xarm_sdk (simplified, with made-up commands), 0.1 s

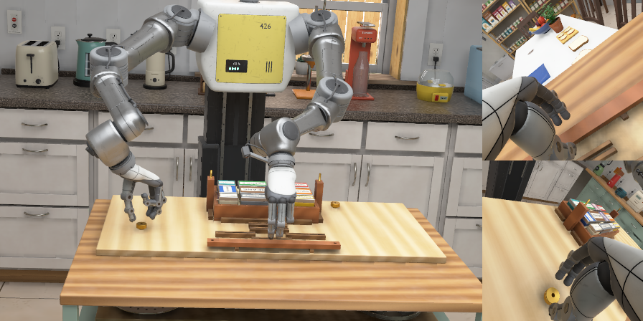R 668 -369 58, 0 0 -100, -44 90 0, 36, tips 14 25 134, 26 77 135, 7 77 135, -11 43 71. L 815 -64 69, 0 0 -100, -99 12 1, 35, tips 14 -25 134, 26 -76 136, 7 -76 136, -11 -43 71. Base. Camera 2474 -485 715, -94 19 -27, 18 98 5
right.set_servo_cartesian([667.8, -368.9, 57.8, -180.0, 0.0, -154.0])
right.set_gripper_position(293)
right.move_thumb(14.4, 24.9, 134.0)
right.move_index(25.7, 77.0, 135.2)
right.move_middle(6.8, 76.6, 135.3)
right.move_ring(-10.6, 43.4, 71.2)
left.set_servo_cartesian([815.3, -63.8, 68.5, 179.7, 0.1, -96.8])
left.set_gripper_position(286)
left.move_thumb(14.4, -25.1, 134.3)
left.move_index(25.7, -76.5, 135.6)
left.move_middle(7.1, -75.9, 135.6)
left.move_ring(-10.6, -43.4, 71.0)
base.move(0.0, 0.0, 0.0)

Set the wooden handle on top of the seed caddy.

right.set_servo_cartesian([667.4, -368.7, 58.0, -180.0, 0.0, -154.0])
right.move_thumb(14.3, 25.4, 133.9)
right.move_index(25.6, 77.0, 135.2)
right.move_middle(6.8, 76.1, 135.4)
right.move_ring(-10.6, 43.7, 71.9)
left.set_servo_cartesian([820.6, -61.2, 63.3, 180.3, 0.2, -96.7])
left.set_gripper_position(288)
left.move_thumb(14.2, -25.3, 134.3)
left.move_index(25.7, -76.9, 135.6)
left.move_middle(7.2, -75.9, 135.6)
left.move_ring(-10.6, -43.6, 70.7)
base.move(0.0, 0.1, 0.0)
